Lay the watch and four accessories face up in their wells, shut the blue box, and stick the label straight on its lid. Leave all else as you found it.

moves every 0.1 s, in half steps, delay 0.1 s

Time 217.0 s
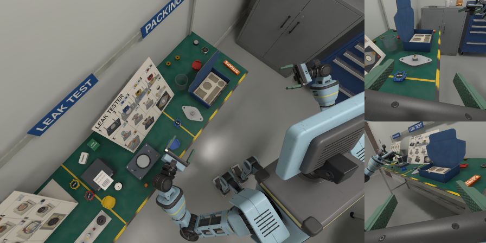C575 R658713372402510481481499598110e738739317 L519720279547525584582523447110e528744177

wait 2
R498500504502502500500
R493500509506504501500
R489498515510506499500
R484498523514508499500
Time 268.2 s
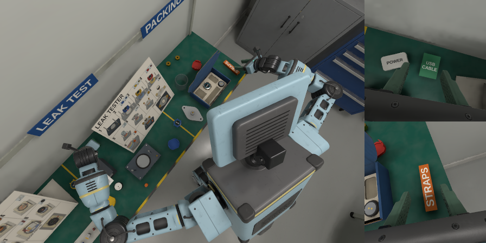C575 R604732402454577545570500571056e696693341 L397734277464589528561499580058e452687191

L492552529500504502500
L492548521
L495538512
L496526504500500500500e499500506
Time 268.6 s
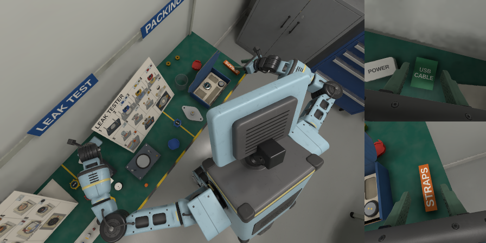C575 R604732402454577545570500571056e696693341 L395745282464589529562500578058e451690197

L498516502e500498504
R500500500 L500506502e500498502
hold
L500500500
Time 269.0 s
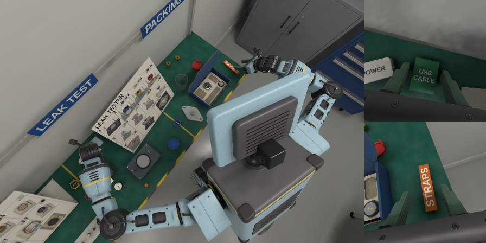C575 R604732402454577545570500571056e696692341 L395748283464589529562500578058e451690198

hold
L500500500500500500483
hold
hold
hold
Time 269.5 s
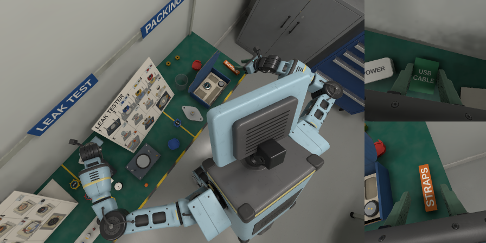C575 R604732402454577545570500571056e696692341 L395748283464589529562500578044e451690198

L500486500
L500460500
L500442500
L500438498
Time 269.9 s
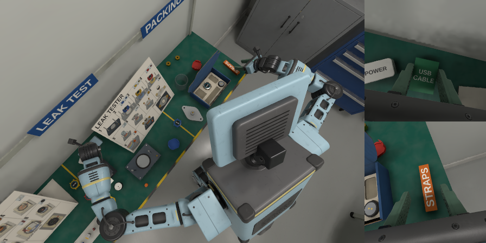C575 R603732402454577545570500571056e696692341 L395744283464589529562500578043e451689198

L500452500
L500478500
L500496500
L500500500
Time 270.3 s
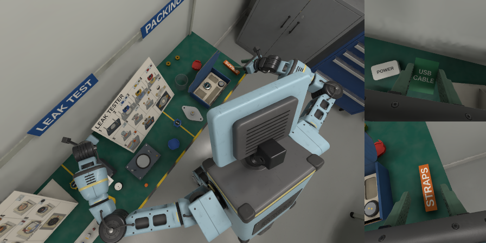C575 R604732402454577545570500571056e696692341 L395734283464589529562500578043e451687197

hold
R496506504
R489518511
R480536520502502500500
R476550526e474514520
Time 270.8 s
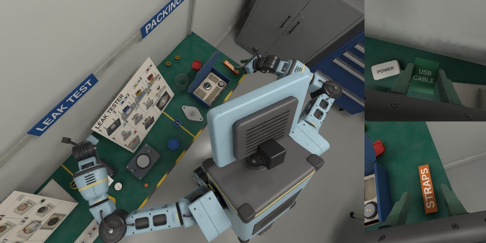C575 R602734404455577545570500571056e695693342 L395734282464589529562500578043e451687197

R478552522e476512518
R485544515
R491532507
R496522504
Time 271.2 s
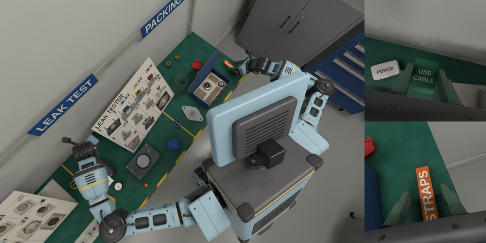C575 R598744408455577546571500571056e689696346 L395734283464589529562500578043e451687197

R500512502
hold
R500500500
R500500500500502500469
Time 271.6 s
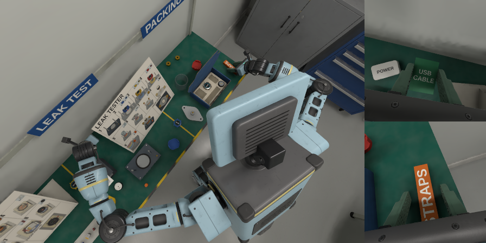C575 R598747409455577546571499570056e689697346 L395734283464589529562500578043e451687197

hold
hold
hold
hold
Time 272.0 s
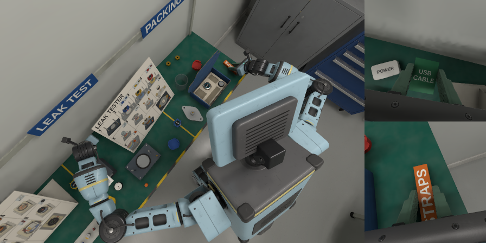C575 R598747409455577546572499570027e689697346 L395734283464589529562500578043e451687197

hold
R500496500500500500497
R500474500
R500448500
R500438500
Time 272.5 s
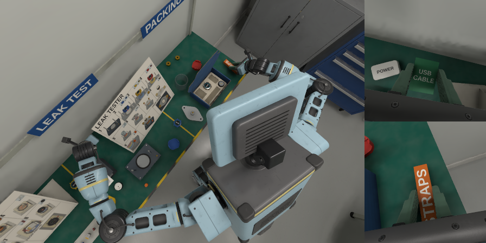C575 R598743409455576546572500570027e689697346 L395734283464589529562500578043e451687197

R500442500
R500464500
R500488500
hold
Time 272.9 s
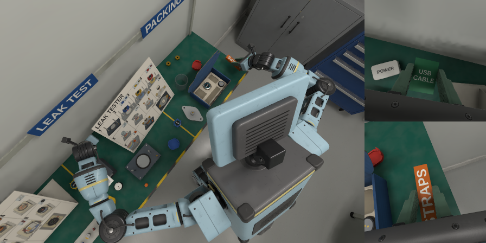C575 R598734409455577546571500570027e689694346 L395734283464589529562500578043e451687197

hold
L509486493496500496500
L519470484493502489500
L535448471489502483500
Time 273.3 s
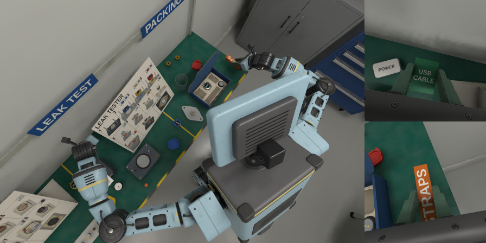C575 R598734409455577546571500570027e689694346 L396732281466590527562500578043e451687197

L548430460486502477500
Re500498500 L552422456484502475500e502470498
L552420456484502475500
L554416454484500477500
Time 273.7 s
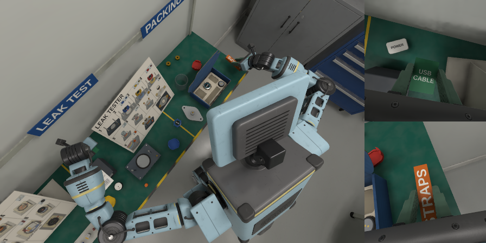C575 R598734409455577546571500570027e689694346 L406717273481597518564498577043e451683196

L554418456486500479500
L557424465487502483500
L562440475489502485500
L576466498491500487500
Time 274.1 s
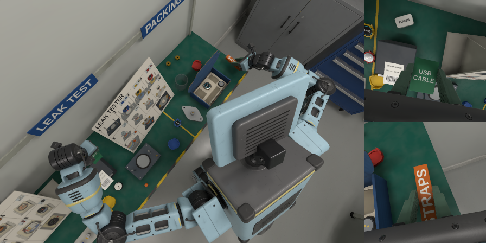C575 R598734409455577546571500570027e689694346 L418700264495600509564496577043e452678196

L589490521495500492500
L595506534495500494500
L599512540495500494500e499492514
L599516542497500494500
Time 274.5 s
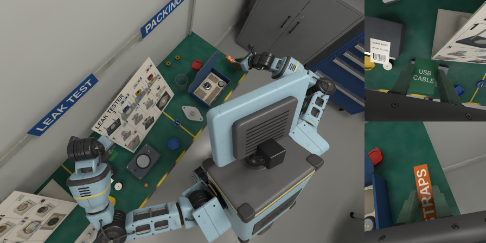C575 R598734409455577546571500570027e689694346 L437698269501600504564496577043e452677197

L599514542499500494500
L599514542
L599516542
L599516542
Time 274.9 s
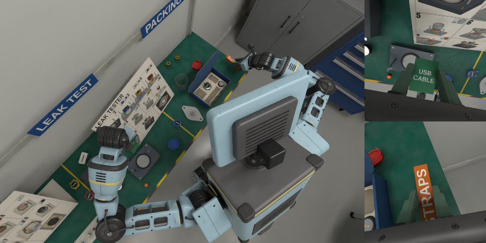C575 R598734409455577546571500570027e689694346 L459702278504600503564495577043e451676203

L597514542500500500500e500482548
L597514544502500502500
L599514544504500502500
L597514542504500502500
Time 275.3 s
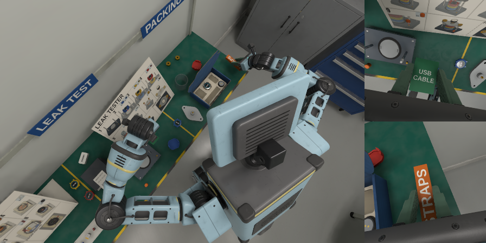C575 R598734409455577546571500570027e689694346 L481705287503600503564496577043e451672214

L595514542504500504500
L595514542503500506500e519476580
L595514544505500508500e527472585
L593514544507500511500e535474589
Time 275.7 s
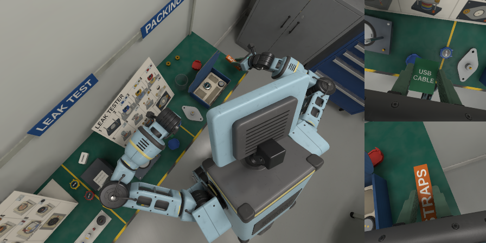C575 R598734409455577546571500570027e689694346 L502708296498600506564496577043e454668231

L593514544509500511500e544474592
L593514544509500511500e553472591
L588514546507500511500
L578518557509500511500
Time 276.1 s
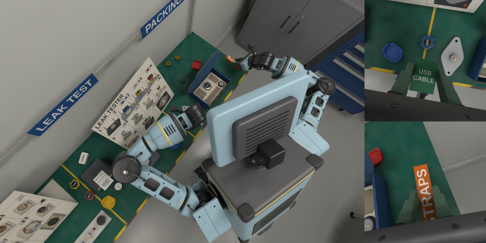C575 R598734409455577546571500570027e689694346 L523711306490599512564497577043e463662251

L563522567509500511500
L541528580507500511500
L529532591507500511500
L520536596509500511500
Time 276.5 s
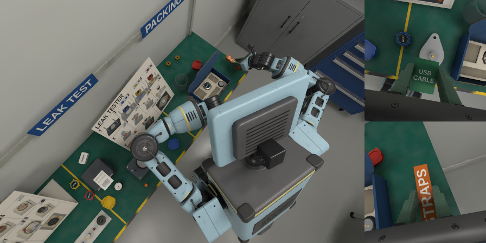C575 R598734409455577546571500570027e689694346 L535717321482597517564499577043e477661269

L518536596509500511500
L518534596509500511500
L520532596509500513500e568514546
L518532596509500513500
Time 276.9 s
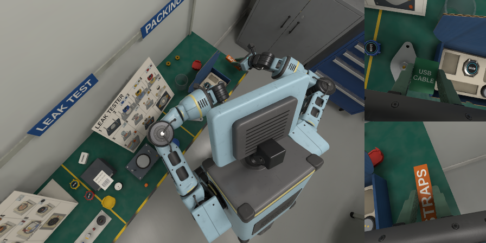C575 R598734409455577546571499570027e689694346 L540725342474594523564499577043e491665281

L517530590509500513500
L512524569509500511500
L506516545
L500508522504500502500
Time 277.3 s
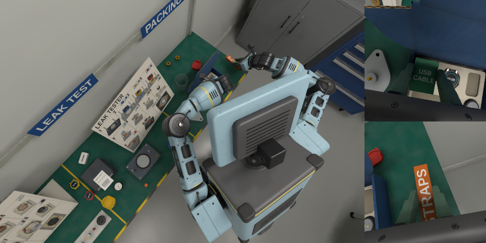C575 R598734409455577546571500570027e689694346 L545731359466590528563500577043e506670290

hold
hold
hold
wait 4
L502506498
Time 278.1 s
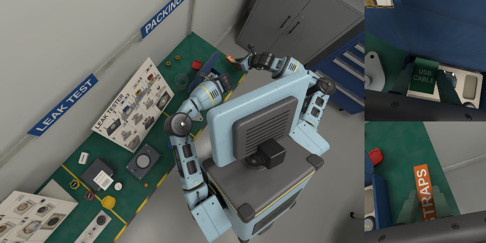C575 R598734409455577546571500570027e689694346 L545732361465589529563500577043e508671291

L504516496
L506528495
L508536495500500502500
L506536497
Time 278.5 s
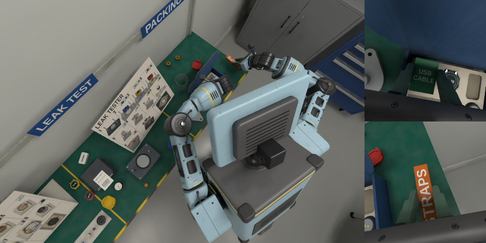C575 R598734409455577546571500570027e689694346 L546736360465589529563500577043e508672291

L504532500
L500524500
L498518500
L498512500
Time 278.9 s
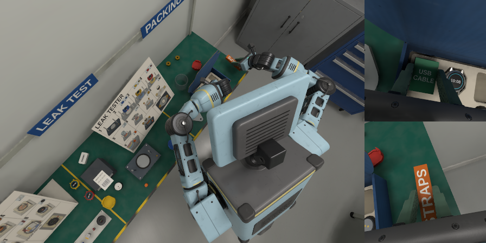C575 R598734409455577546571500570027e689694346 L546742360465589529563500577043e509676292

L500508500
hold
hold
hold
R496498496500494500500 L500500500500502500506
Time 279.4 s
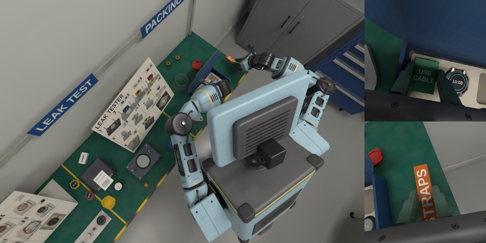C575 R598734409455577546571500570027e689694346 L546744360465589529563500577043e509677292

R493496487500486500500
R488492479500476500500
R484490471500468500500 L500496500
R483488468500464500500 L500484500
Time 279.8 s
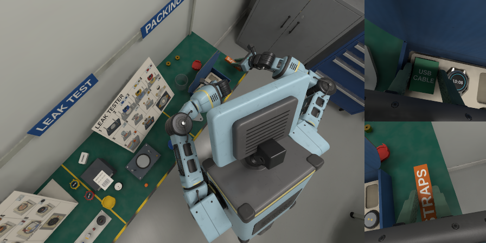C575 R596733406451577541564500577027e690694346 L546744360465589529564500577049e509677292

R481488466500462500500 L500468500
R481488464500462500500 L498446496498500498500
R483490464500462500500 L495428492498500496500
R483490464500464500500 L484426475495502488500
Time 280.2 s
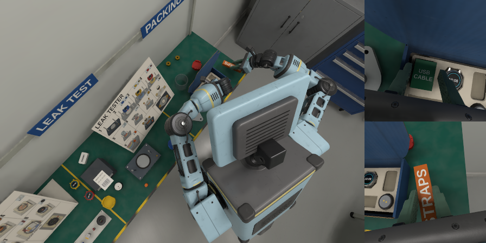C575 R592730399441576526540500592027e690693346 L546737359465589529564500577049e508674291

R483488464498464500500 L474430456492504481500
R481488464498462500500 L461436441490506477500
R483488464500462500500 L456440432488508473500e409476442
R485488465500462500500e485496511 L454442428488510473500
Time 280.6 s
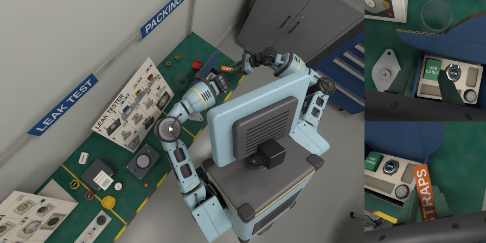C575 R588728391436576508512500599027e688694347 L540721351477594525566496575049e495666284

R485488465500462500500 L454442428490510473500
R483490464500462500500 L454440430492508475500
R483492462500462498500 L452440430492508477500
R477498460500464498500 L452442430494510477500
